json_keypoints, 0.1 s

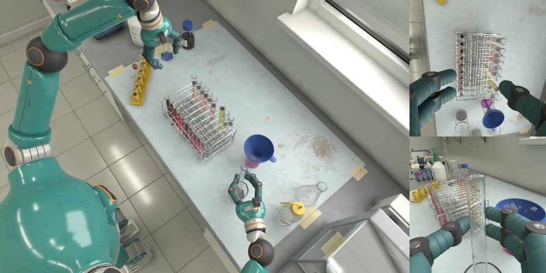R 564 -217 201, 48 86 -19, 87 -49 -1, 14, tips 0 -16 145, 12 15 146, -12 15 146. L 555 190 409, 20 0 -98, 98 1 20, 50, tips 0 34 145, 12 -33 147, -12 -33 146. Camera 286 -325 1042, 29 32 -90, 80 -60 4
{"right": {"points": [506.5, -319.8, 223.4, 549.2, -208.7, 200.8, 578.8, -225.2, 200.7], "thumb": [0.0, -15.9, 144.8], "index": [11.5, 15.1, 146.4], "middle": [-11.5, 15.1, 146.2]}, "left": {"points": [530.9, 189.9, 526.6, 588.8, 190.0, 415.8, 520.3, 189.6, 402.0], "thumb": [0.0, 33.9, 145.4], "index": [11.5, -32.7, 146.8], "middle": [-11.5, -33.4, 146.2]}}

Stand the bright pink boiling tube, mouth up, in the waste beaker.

{"right": {"points": [508.0, -318.1, 191.5, 556.6, -210.7, 166.9, 574.1, -220.5, 166.8], "thumb": [0.0, 8.2, 132.6], "index": [11.5, -3.4, 138.3], "middle": [-11.5, -3.4, 138.1]}, "left": {"points": [530.6, 190.0, 526.8, 588.6, 190.0, 416.1, 519.9, 189.6, 402.3], "thumb": [0.0, 34.2, 146.0], "index": [11.5, -33.5, 146.8], "middle": [-11.5, -33.9, 146.2]}}
